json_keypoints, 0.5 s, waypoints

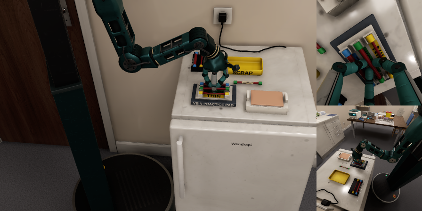R 434 -139 52, -2 -5 -100, -100 -3 2, 12, tips 0 -14 152, 14 8 153, -12 7 152. Base. Camera -78 -1205 987, 19 73 -66, 95 -31 -7
{"arm": {"points": [436.6, -133.9, 172.1, 450.5, -138.9, 51.9, 418.3, -139.8, 52.5], "thumb": [0.0, -13.7, 151.7], "index": [14.0, 8.1, 152.8], "middle": [-11.5, 6.6, 151.8]}, "base": [0.0, 0.0, 0.000]}

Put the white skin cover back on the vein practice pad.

{"arm": {"points": [436.3, -134.0, 230.1, 454.1, -138.9, 109.8, 414.1, -140.1, 110.6], "thumb": [0.0, -18.7, 152.6], "index": [15.6, 8.8, 152.1], "middle": [-15.6, 9.1, 152.6]}, "base": [0.0, 0.0, -0.001]}
